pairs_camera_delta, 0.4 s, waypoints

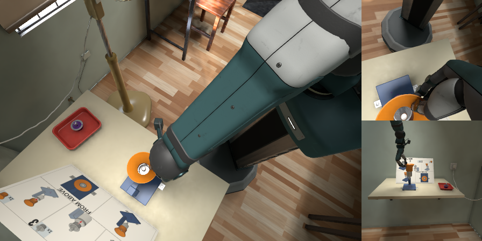R -75 139 556, -68 25 69, 73 32 61, 0, tips 15 41 124, 22 55 125, 3 55 126. Base. Camera 787, 11 -39 -92

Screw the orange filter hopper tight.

position x=-15 y=+27 z=-13 rotation rx=-5.6 ry=+20.0 rz=+48.0 thumb thumb_x=+2 thumb_y=+17 thumb_z=-7 index index_x=-1 index_y=-12 index_z=-5 middle middle_x=+1 middle_y=-8 middle_z=-4 | base forward=+0 left=+0 turn_left=+0.0
